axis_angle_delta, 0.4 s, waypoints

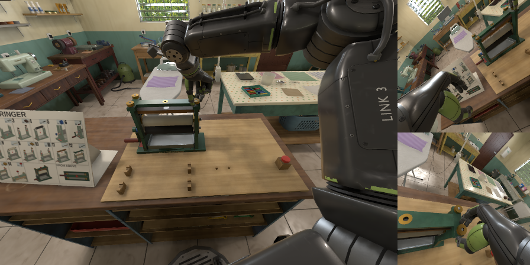R 538 -160 281, -1 0 -100, 68 -74 -1, 30, tips 15 24 124, 24 70 125, 7 70 125, -10 41 64, -22 40 57. L 351 331 340, 0 0 -100, -97 26 0, 40, tips 14 -20 124, 24 -74 126, 7 -75 125, -10 -40 66, -22 -40 59. Base. Head -18 42. Camera 101 -24 528, 70 -24 -67, -32 -95 0

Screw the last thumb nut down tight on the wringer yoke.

right position: 0.0 -0.1 0.1; rotation: 0.01 0.00 1.00 53.2; gripper: 3.0; thumb: 0.0 0.0 0.0; index: 0.0 0.0 0.0; middle: 0.0 0.0 0.0; ring: 0.0 0.0 0.1; little: 0.0 0.0 0.3
left position: 0.1 0.0 -0.1; rotation: -0.31 0.93 0.21 0.1; gripper: 4.0; thumb: 0.0 0.0 0.0; index: 0.0 0.0 0.0; middle: 0.0 0.0 0.0; ring: 0.0 0.0 0.0; little: 0.0 0.0 -0.1
base: 0.0 0.0 0.0
